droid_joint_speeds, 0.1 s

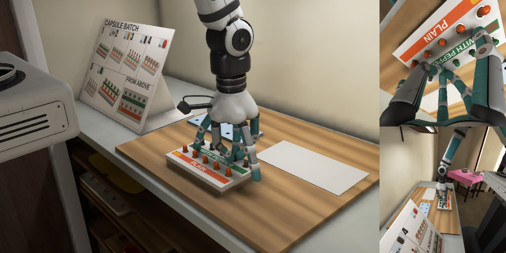R joints 8 39 120 0 21 -8, 492 -59 50, 0 0 -100, 100 0 0, 6, tips 0 -10 145, 90 -29 145, 6 9 146, -6 9 146, -94 -31 143. Torso joints 807. Base. Camera 2 -589 451, 53 74 -41, 79 -61 -8

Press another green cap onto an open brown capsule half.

[0.00, -0.08, 0.03, 0.00, 0.05, 0.00, 0.96, 0.000, -0.035, 0.020, 0.000, 0.000, 0.000, 0.015, 0.030, 0.015, -0.020, 0.030, 0.015, 0.000, 0.000, 0.000, 0.001, 0.000, 0.000, 0.00]
